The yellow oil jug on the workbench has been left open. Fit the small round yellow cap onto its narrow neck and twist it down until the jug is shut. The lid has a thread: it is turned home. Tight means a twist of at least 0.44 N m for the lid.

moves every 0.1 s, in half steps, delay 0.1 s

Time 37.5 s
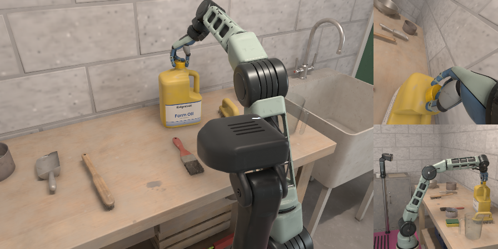C533 R496607524500600501403499525016t508517606i520561606m507530585r486564602l475581589e548579421

R491536500497540499500
R491536500497540499500
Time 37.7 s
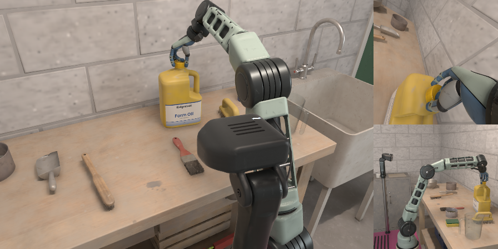C533 R495607524500600502408499539016t508517606i520561606m507530585r486564602l475581589e548578417

R491536500496538500500
R491538500496538500500
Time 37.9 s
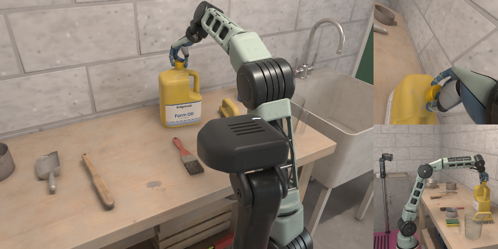C533 R495607524500600502414499552016t508517606i520561606m507530585r486564602l475581589e548577414

R491538500495540498500
R492538502495540498500
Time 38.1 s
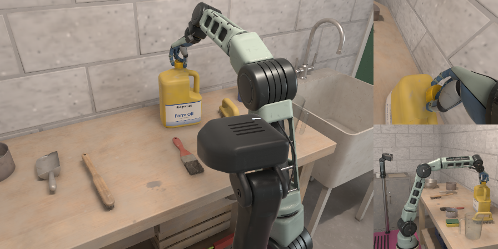C533 R494607524500600502421499561016t508517606i520561606m507530585r486564602l475581589e549576412

R492538502496538500500
R492538502496538500500
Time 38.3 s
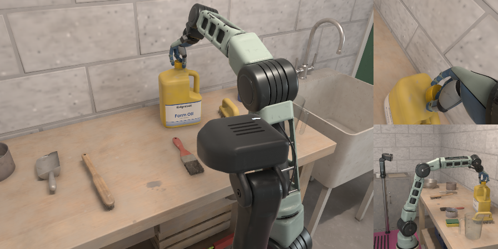C533 R494607525500600502433499574016t508517606i520561606m507530585r486564602l475581589e548576409

R492538502496540500500
R492538502496540500500
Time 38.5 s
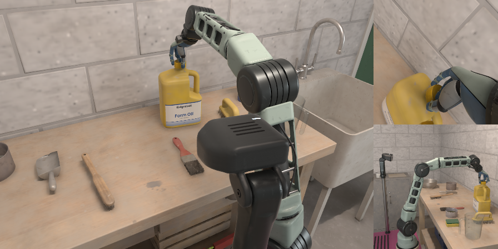C533 R494607525500600502441499581016t507517606i520561606m507530585r486565602l475581589e548575408

R491538504496540500500
R493538504494538501500
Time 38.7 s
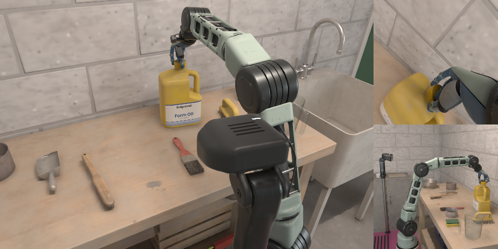C533 R493607525500600502457498590016t504517605i521560606m507530585r487566602l476581589e546575406

R493538504496540500500
R494538505496540500500
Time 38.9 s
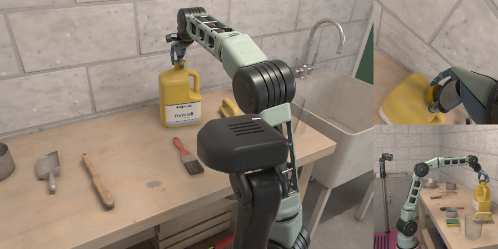C533 R493607525500600502470499595015t502517605i521559605m507530585r487566602l476581589e544576405

R494538505496542500500
R496538506496540500500
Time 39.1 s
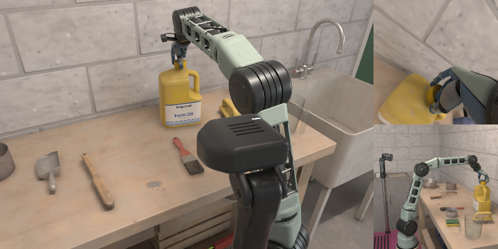C533 R492607526500600501485499599014t499517604i521558605m507530585r488567602l476581589e542576405

R496538506496534500500t519534490m498501503
R497538504496526500500t522534491m498502505
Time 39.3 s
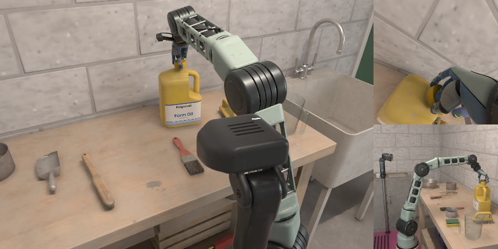C533 R492607526500600501496499600014t498517604i522557605m507529584r488567602l476581589e539577406

R497538504496516500500
Rm498504507
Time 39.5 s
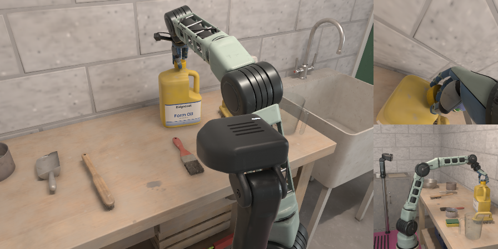C533 R492607526500600501501499600014t499516604i522556605m506528583r488567602l476581589e538577406

R498536501m498506508
Rt521535490m499508509
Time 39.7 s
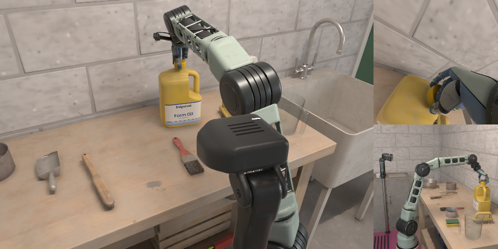C533 R492607526501600501501499600013t500516604i522556605m503528583r488567602l476581589e538577406

Rt515517498i501506500m501504505r500498500
Rt515482499i502514501m502506508r500516500
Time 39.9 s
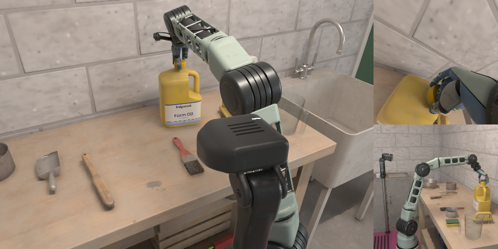C533 R492607526500600501501499600014t501516604i522557605m503528582r488567602l476581589e538577406

Rt513470497i501516501m501508509
Rt509468496i501516500m500510511r501516499
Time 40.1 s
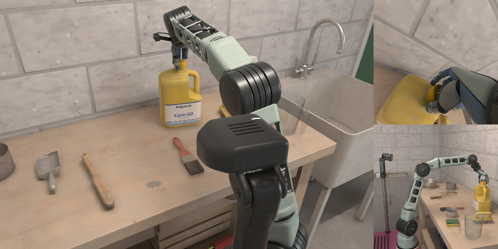C533 R492608527501600501502499600031t513504605i523568606m505526578r488578602l476581589e537577406

Rt500475494i501512500m500510512r500511499
Rt495489496m500510512r499505500
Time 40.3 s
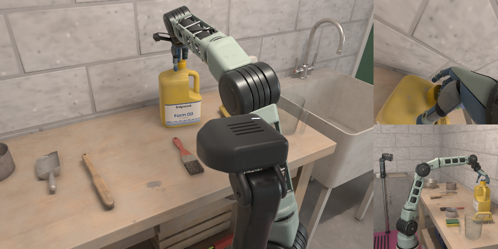C533 R492608527501600500503499600054t515485602i524577606m506527577r488585602l477581589e537577406

Rt493496498i501504500m499510511r499500500
Rt494499499i501504500m496509511
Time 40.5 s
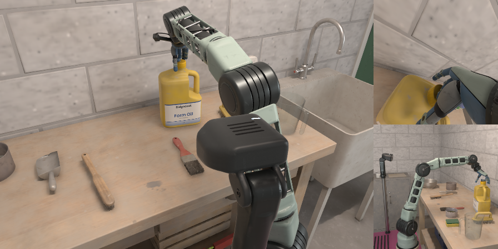C533 R492608527501600500503500600058t512482600i524580606m507527577r487588602l477581589e537577406

Ri501504499m497509511
Rm497509511
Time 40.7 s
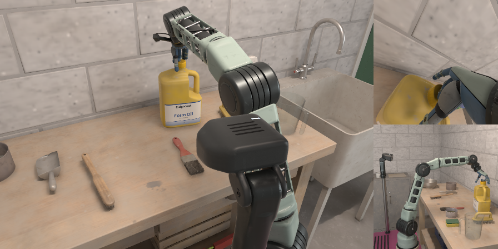C533 R492608527501600500503500600059t508483600i525583606m506527575r487586602l477581589e537577406

Ri501501500
Rm500509511
